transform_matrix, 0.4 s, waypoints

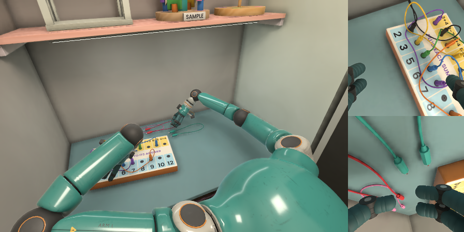R 728 -107 60, 16 66 -73, -88 44 20, 22, tips 0 -20 129, 12 19 131, -12 19 131. L 494 307 175, 51 24 -83, 67 -72 21, 107, tips 0 63 146, 12 -62 147, -12 -61 147. Base. Camera -77 373 716, 72 -44 -54, -55 -84 -4
right matrix: -0.452 -0.877 0.163 0.728 -0.609 0.437 0.662 -0.107 -0.652 0.200 -0.732 0.060; gripper: 0.022; thumb: 0.000 -0.020 0.129; index: 0.012 0.019 0.131; middle: -0.012 0.019 0.131
left matrix: 0.542 0.667 0.511 0.494 0.657 -0.715 0.238 0.307 0.524 0.206 -0.826 0.175; gripper: 0.107; thumb: 0.000 0.063 0.146; index: 0.012 -0.062 0.147; middle: -0.012 -0.061 0.147
base: 0.000 0.000 0.000

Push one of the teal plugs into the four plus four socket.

right matrix: -0.447 -0.881 0.156 0.695 -0.614 0.429 0.662 -0.098 -0.650 0.200 -0.733 0.030
left matrix: 0.542 0.668 0.510 0.494 0.657 -0.715 0.238 0.307 0.524 0.206 -0.826 0.175; gripper: 0.108; thumb: 0.000 0.062 0.145; middle: -0.012 -0.062 0.147
